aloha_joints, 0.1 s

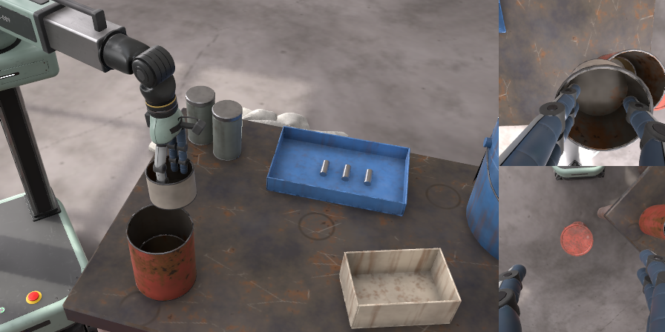R joints -16 108 235 0 -108 -74, 650 1 1154, 0 0 -100, 0 100 0, 126, tips 0 -75 146, 12 74 147, -12 74 147. L joints 24 93 138 -2 -87 105, 579 419 982, 8 8 -99, 64 -77 -1, 52, tips 0 59 150, 12 -10 156, -12 -11 156. Torso joints 690. Camera 1403 112 1813, -62 37 -69, 49 87 3
[0.424, 1.617, 0.138, -0.036, -1.510, 1.840, 0.41, 0.000, 0.059, 0.150, 0.012, -0.010, 0.156, -0.012, -0.011, 0.156, -0.276, 1.880, 0.235, -0.001, -1.880, -1.295, 1.00, 0.000, -0.075, 0.146, 0.012, 0.074, 0.147, -0.012, 0.074, 0.147, 0.690]

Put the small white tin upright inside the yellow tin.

[0.414, 1.618, 0.142, -0.039, -1.517, 1.855, 0.65, 0.000, 0.077, 0.144, 0.012, -0.021, 0.158, -0.012, -0.022, 0.158, -0.276, 1.880, 0.235, -0.001, -1.879, -1.295, 1.00, 0.000, -0.075, 0.146, 0.012, 0.074, 0.147, -0.012, 0.074, 0.147, 0.690]
